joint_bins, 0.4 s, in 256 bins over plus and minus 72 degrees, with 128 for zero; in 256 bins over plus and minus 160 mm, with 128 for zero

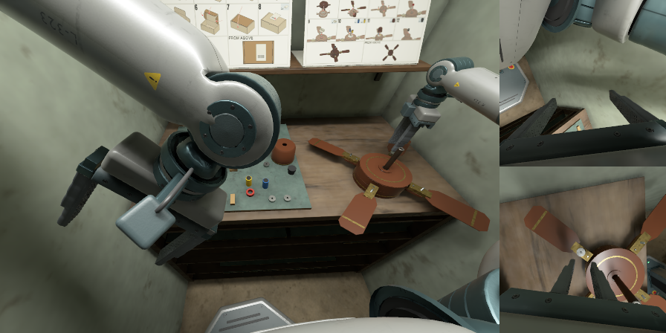R joints 81 75 -74 79 -94 97 120, 550 -663 110, 0 -1 -100, -90 44 0, 38. L joints 130 4 -96 136 -40 102 -79, 276 146 290, 2 71 -70, 30 67 68, 128. Torso joints 713. Base. Camera 133 -20 558, 67 -13 -73, -19 -98 0

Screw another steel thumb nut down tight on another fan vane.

133 126 126 151 133 131 117 76 128 128 128 128 128 128 128 255 128 128 128 128
